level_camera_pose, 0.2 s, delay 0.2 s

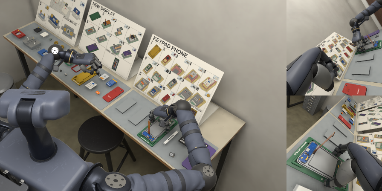R 80 1156 918, 2 100 3, -72 -1 70, 76, tips 14 0 124, 24 90 125, 6 91 125, -10 42 56, -22 42 51. L -211 1011 1112, 57 82 -8, -81 58 11, 0, tips 21 -44 81, 18 -48 125, 6 -44 74, -10 -40 66, -22 -39 60. Base. Camera 1177, 0 72 69, 100 0 0
R520789479502600503428499570076t500500500i500500500m500500500r500500500l500500500 L447753528557582492419558511000t500500500i500500500m500500500r500500500l500500500 B500500500

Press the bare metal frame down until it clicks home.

R520789480502600503428499570082t500498500i500505500m500503500r500499506l501497507
